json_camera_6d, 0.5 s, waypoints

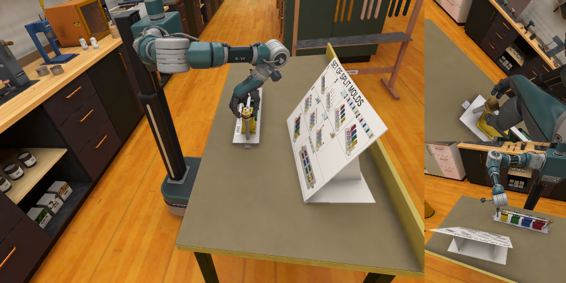R 124 -106 892, 14 77 63, -99 12 8, 41, tips 15 18 124, 24 75 125, 6 75 125, -10 40 67, -21 40 59. Base. Camera 1481, -14 -77 -62
{"arm": {"position": [0.124, -0.106, 0.892], "rotation": [0.012, 0.632, -0.775, -0.990, 0.119, 0.082], "gripper": 0.041, "thumb": [0.015, 0.018, 0.124], "index": [0.024, 0.075, 0.125], "middle": [0.006, 0.075, 0.125], "ring": [-0.010, 0.040, 0.067], "little": [-0.021, 0.040, 0.059]}, "base": [0.000, 0.000, 0.000]}

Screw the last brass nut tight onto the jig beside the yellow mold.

{"arm": {"position": [0.124, -0.106, 0.893], "rotation": [-0.108, 0.640, -0.761, -0.984, 0.041, 0.174], "gripper": 0.021, "thumb": [0.015, 0.031, 0.124], "index": [0.024, 0.063, 0.125], "middle": [0.006, 0.063, 0.125], "ring": [-0.010, 0.040, 0.066], "little": [-0.022, 0.040, 0.059]}, "base": [0.000, 0.000, 0.000]}
